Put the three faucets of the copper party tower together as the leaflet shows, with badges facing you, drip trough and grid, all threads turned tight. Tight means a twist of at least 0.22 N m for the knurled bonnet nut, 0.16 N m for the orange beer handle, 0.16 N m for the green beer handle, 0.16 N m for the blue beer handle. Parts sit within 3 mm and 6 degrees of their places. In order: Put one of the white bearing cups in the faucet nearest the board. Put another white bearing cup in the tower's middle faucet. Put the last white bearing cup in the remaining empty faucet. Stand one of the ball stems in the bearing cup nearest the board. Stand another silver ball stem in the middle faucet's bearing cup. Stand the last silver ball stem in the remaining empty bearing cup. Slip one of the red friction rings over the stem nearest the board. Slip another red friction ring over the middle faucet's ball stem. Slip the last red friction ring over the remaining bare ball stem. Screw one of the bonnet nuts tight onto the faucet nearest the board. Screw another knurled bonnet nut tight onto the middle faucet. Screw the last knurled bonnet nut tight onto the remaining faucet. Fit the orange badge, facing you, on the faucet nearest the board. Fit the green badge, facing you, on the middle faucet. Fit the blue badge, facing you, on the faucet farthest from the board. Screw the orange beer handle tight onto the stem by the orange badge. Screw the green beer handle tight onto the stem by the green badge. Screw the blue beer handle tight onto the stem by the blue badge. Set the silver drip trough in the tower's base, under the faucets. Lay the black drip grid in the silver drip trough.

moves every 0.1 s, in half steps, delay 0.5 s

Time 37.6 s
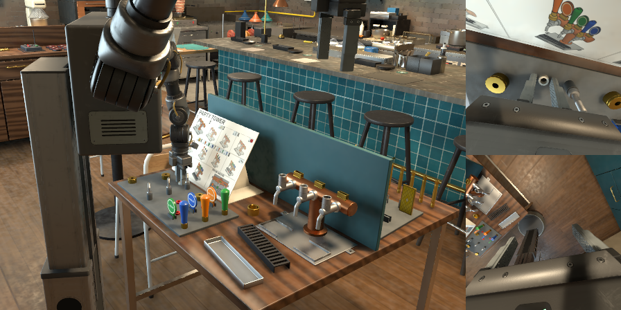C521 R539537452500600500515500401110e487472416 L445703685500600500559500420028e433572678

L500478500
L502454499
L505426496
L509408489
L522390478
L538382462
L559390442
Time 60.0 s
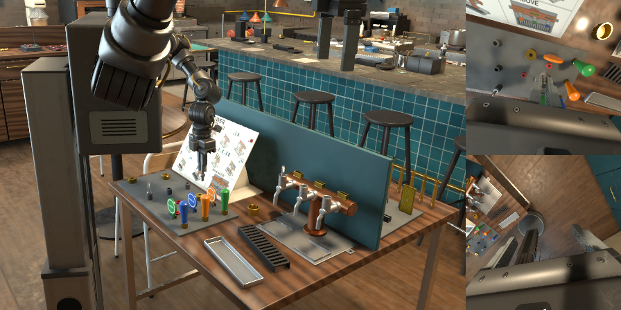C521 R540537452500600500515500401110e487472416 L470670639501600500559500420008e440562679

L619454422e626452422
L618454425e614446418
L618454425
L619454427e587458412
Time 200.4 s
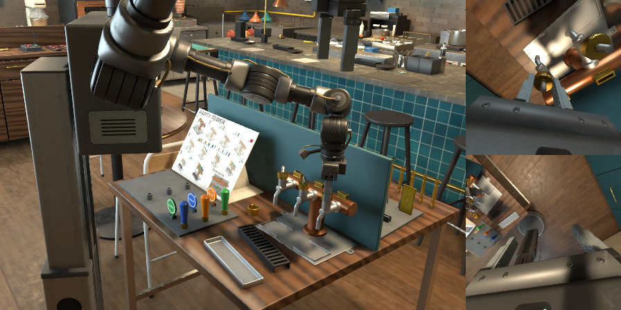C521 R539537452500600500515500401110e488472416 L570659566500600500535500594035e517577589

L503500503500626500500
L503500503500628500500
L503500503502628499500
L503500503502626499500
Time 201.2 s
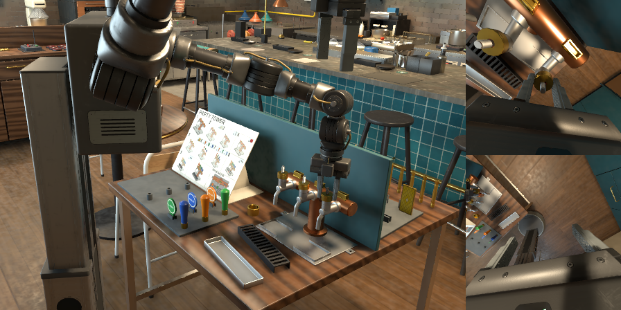C521 R539537451500600500515500401110e488472416 L570659566500600499586500449035e519571590

L504500501499628498500
L504500501499628498500
L504500499500626500500
L504500499500628500500
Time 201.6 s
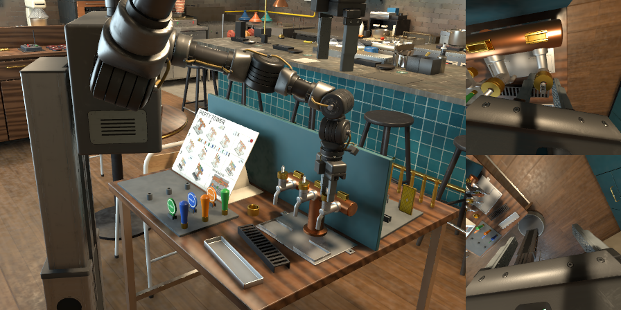C521 R539537451500600500515500401110e488472416 L570659566500600500516500401035e520568590

L504500499499628498500
L502500499499628498500
L502500499499618498500e504482501
L502500499500580500500
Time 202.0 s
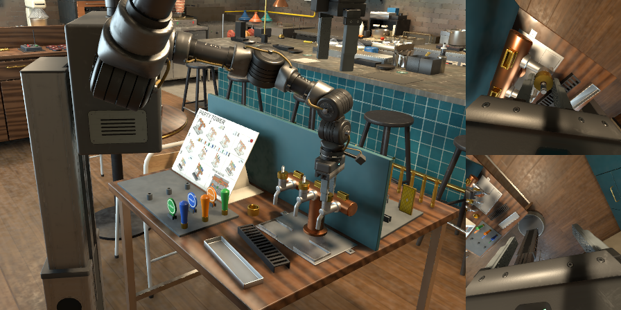C521 R539537452500600500515500401110e488472416 L570659566500600500434500425035e520563590

L502498499500536500500
hold
hold
L502498499500502500510
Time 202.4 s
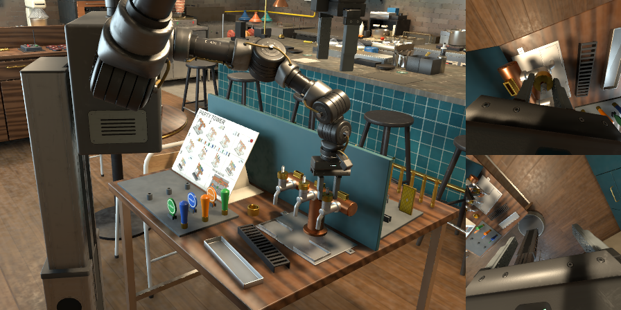C521 R539537452500600500515500401110e488472416 L570659566500600500400500502035e521558590

L502498499500502500509
hold
hold
L500498500
L498480501
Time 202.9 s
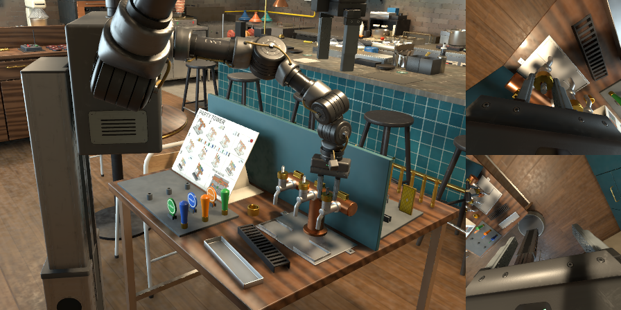C521 R539537452500600500515500401110e488472416 L570659566500600500407500536035e521557589

L498456501
L499428503500498500500
L498408507500494500500
L496386518500486500500
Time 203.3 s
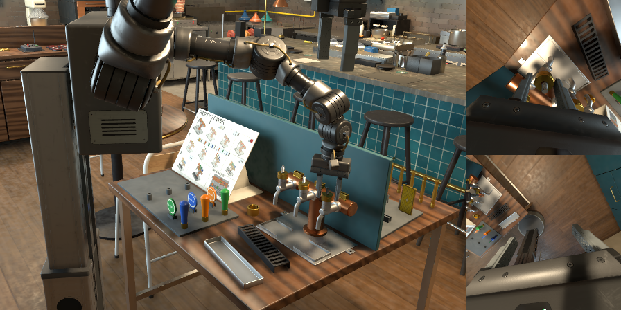C521 R540537452500600500515500401110e488472416 L570659566500600500407500537044e521557589

L492372532500476500500
L487372551500464500500
L484378566500452500500
L480390585500438500500
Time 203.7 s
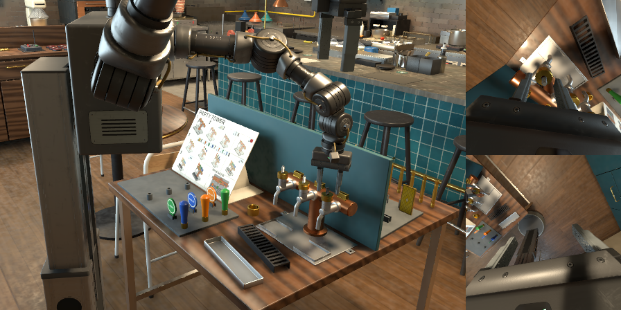C521 R540537452500600500515500401110e488472416 L570653566500600500407500537044e522551592

L478400598501428502500
L476418605499424503500e458446582
L475432603499424503500e456448572
L478448592500432500500e459454560
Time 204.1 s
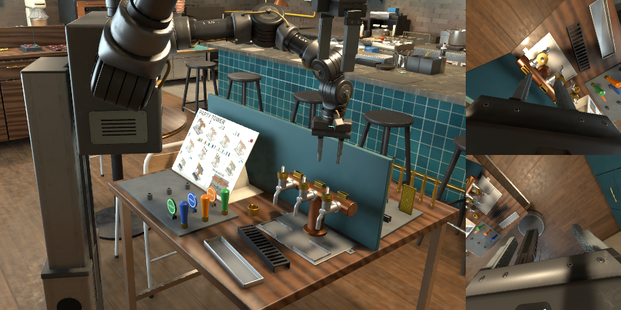C521 R540537451500600500515500401110e488472416 L569630570501600500403501526044e520533602

L482462571500446500500
L488480546500464500500
L495494529501478502500
L498500513
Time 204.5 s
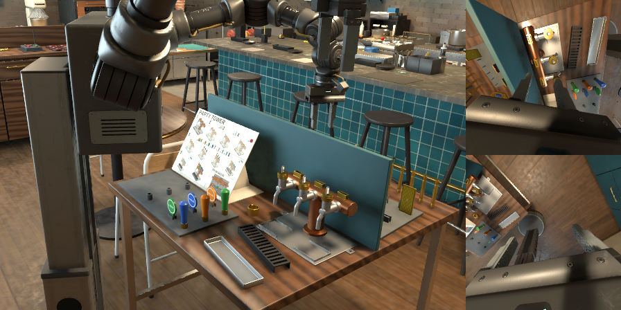C521 R539537452500600500515500401110e488472416 L565607590500600500403500477044e513521619

hold
hold
hold
hold
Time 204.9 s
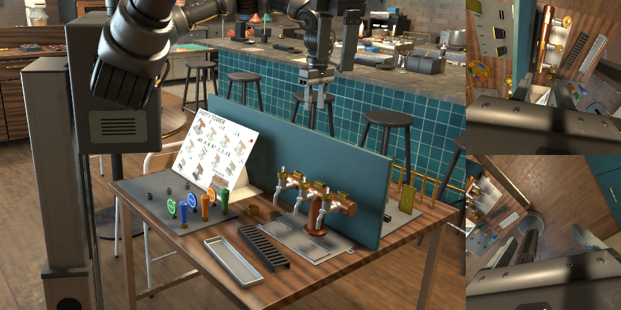C521 R539537452500600500515500401110e488472416 L561599605501600500419500441044e506514629

hold
hold
B500500506
B500500516
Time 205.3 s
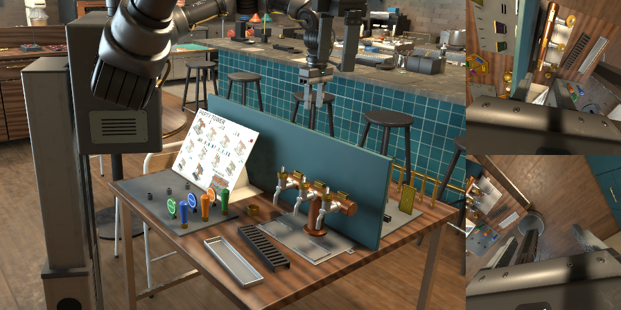C521 R540537452500600500515500401110e488472416 L561599607500600500422500438044e506514630

B500500529
R500498506 L497502505 B500500540
B500500551
L498502507 B500500560
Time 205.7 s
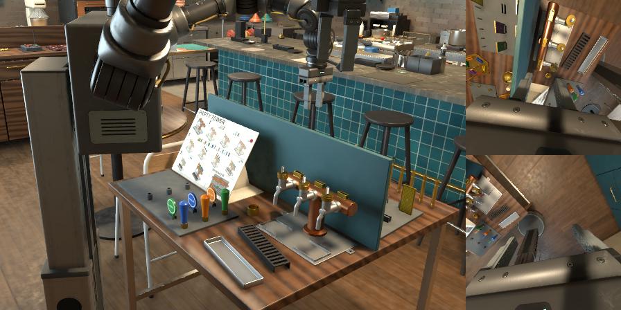C521 R539537452500600500515500401110e488472416 L561599607500600500422500438044e506514630

R499500504 L497500505 B500500568
L497498503500498500500 B500500575
R498500501 B500500579
B500500580
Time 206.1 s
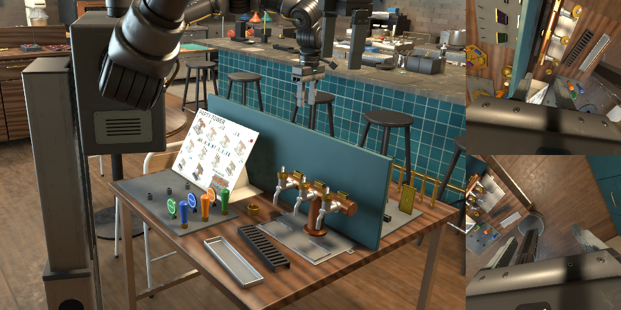C521 R544537460500600500522500402110e495472421 L554599616500600500426500433044e498514636

B500500582
B500500582
B500500580
B500500574
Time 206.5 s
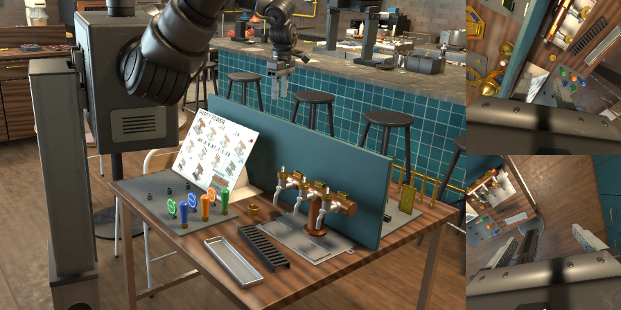C521 R554537486500600500540500408110e512472438 L533599641500600500441500420044e474514649

B500500569
B500500560
L501500497 B500500551
L503500497 B500500541
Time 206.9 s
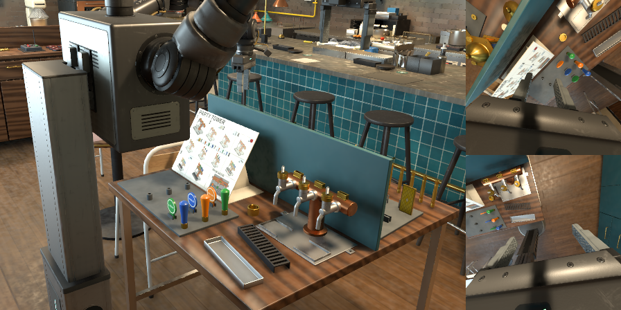C521 R558537518500600500560500420110e529472462 L502599664500600500462500408044e442514658

R503500495 B500500530
L503498497 B500500518
L503498497
R503500495 L505498496
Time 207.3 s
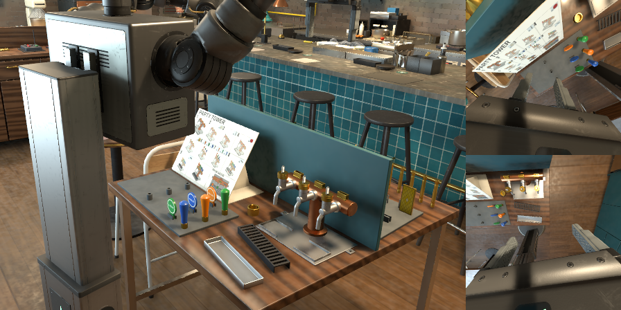C521 R555537546500600500575500434110e539472485 L471599678500600500481500402044e414514660

hold
hold
hold
hold
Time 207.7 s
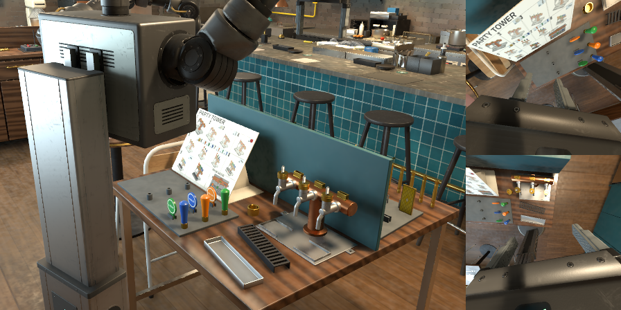C521 R552537558500600500581500441110e541472496 L457599682500600500490500401044e401515659

hold
hold
hold
hold
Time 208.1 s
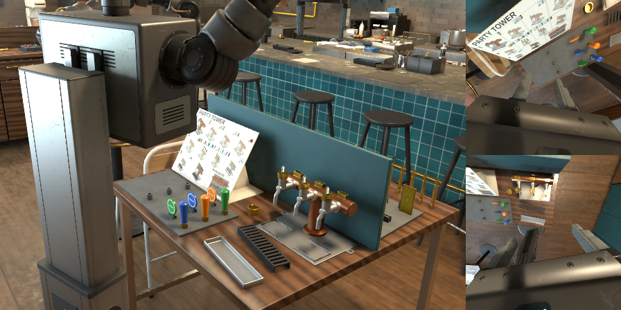C521 R553537558500600500581500441110e541472496 L457599681500600500490500400044e401515658

R500504500 L500504500
R500516500e500516500 L500516500e500516500
R498530501e500532500 L498532501e500532500
R500544500e500544500 L500544500e500544500
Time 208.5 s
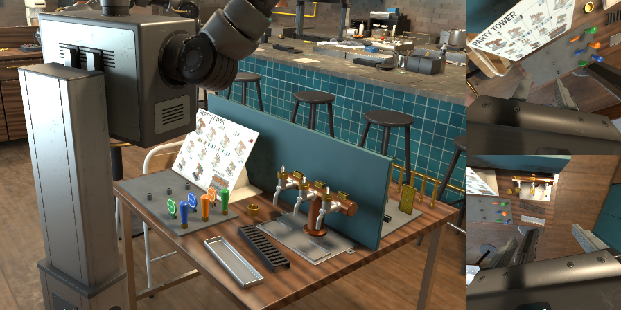C521 R552537558500600500581500441110e541472496 L456599682500600500490500400044e402515658

R500554500e506548498 L500554500e501550502
R500552500e506548498 L500552500e501550502
R500546500e502544499 L500546500e500544500
R500540500e498542501 L500540500e500542500
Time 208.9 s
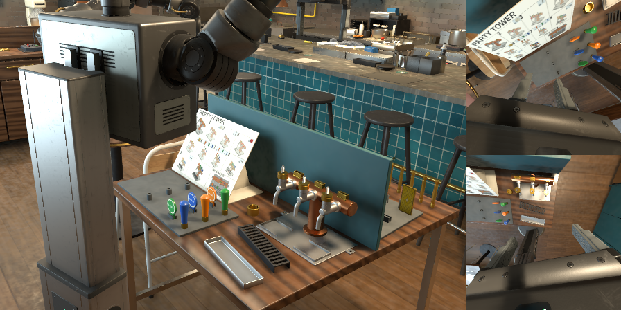C521 R552538558500600500581500441110e542473496 L457600681500600500490500400044e402516659

R497542499e498544501 L499542498e500544500
R497544499e500546500 L498544501e500546500
R500546500e502546499 L500546500e500546500
R502544499e500544500 L500544500e500544500
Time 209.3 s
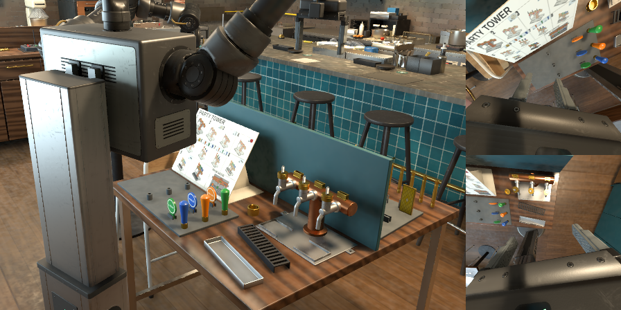C521 R552548558500600500581500441110e542482496 L457610682500600500490500401044e402525659

R500544500e498544501 L500544500e500544500
R500544500e498544501 L500544500e500544500
R498540501e498544501 L500540500e499542498
R500528500e492536503 L500528500e499534498
